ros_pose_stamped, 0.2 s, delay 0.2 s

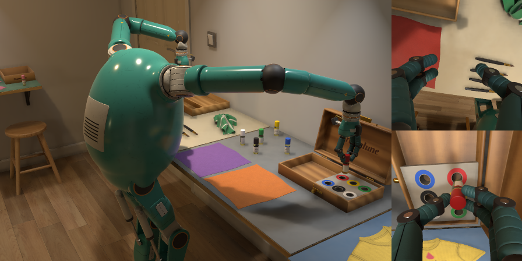R 443 -663 121, 1 0 -100, 99 -13 1, 13, tips 0 -16 145, 12 15 147, -12 14 147. L 423 303 202, 0 1 -100, 0 -100 -1, 56, tips 0 37 145, 12 -36 146, -12 -36 146. Base. Camera -817 -1429 796, 56 74 -37, 79 -61 -2
right_pose: {position: {x: 0.4431, y: -0.6627, z: 0.1214}, orientation: {x: 0.750, y: 0.661, z: 0.002, w: 0.002}}
right_gripper: {position: 0.0132}
right_thumb: {thumb_x: 0.0000, thumb_y: -0.0159, thumb_z: 0.1452}
right_index: {index_x: 0.0115, index_y: 0.0148, index_z: 0.1467}
right_middle: {middle_x: -0.0115, middle_y: 0.0141, middle_z: 0.1465}
left_pose: {position: {x: 0.4227, y: 0.3030, z: 0.2022}, orientation: {x: -1.000, y: 0.000, z: 0.000, w: 0.004}}
left_gripper: {position: 0.0555}
left_thumb: {thumb_x: 0.0000, thumb_y: 0.0367, thumb_z: 0.1452}
left_index: {index_x: 0.0115, index_y: -0.0359, index_z: 0.1464}
left_middle: {middle_x: -0.0115, middle_y: -0.0359, middle_z: 0.1464}
base: {forward: 0.0000, left: 0.0000, turn_left: 0.000}

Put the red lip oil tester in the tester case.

right_pose: {position: {x: 0.4430, y: -0.6626, z: 0.1157}, orientation: {x: 0.750, y: 0.661, z: 0.002, w: 0.004}}
right_gripper: {position: 0.0004}
right_thumb: {thumb_x: 0.0000, thumb_y: -0.0069, thumb_z: 0.1421}
right_index: {index_x: 0.0115, index_y: 0.0072, index_z: 0.1446}
right_middle: {middle_x: -0.0115, middle_y: 0.0074, middle_z: 0.1444}
left_pose: {position: {x: 0.4228, y: 0.3032, z: 0.2021}, orientation: {x: -1.000, y: 0.000, z: 0.000, w: 0.004}}
left_gripper: {position: 0.0554}
left_thumb: {thumb_x: 0.0000, thumb_y: 0.0360, thumb_z: 0.1452}
left_index: {index_x: 0.0115, index_y: -0.0362, index_z: 0.1465}
left_middle: {middle_x: -0.0115, middle_y: -0.0362, middle_z: 0.1465}
